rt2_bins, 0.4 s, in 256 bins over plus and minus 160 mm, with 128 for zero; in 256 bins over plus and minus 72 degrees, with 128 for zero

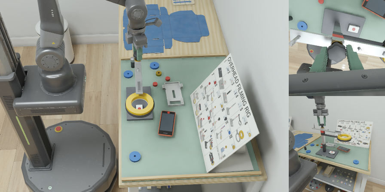R 424 -24 299, 0 0 -100, 31 -95 0, 36. Base. Camera 411 -1125 1285, 2 66 -75, 100 -4 -1

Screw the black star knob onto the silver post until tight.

0 128 128 128 128 128 128 149 128 128 128
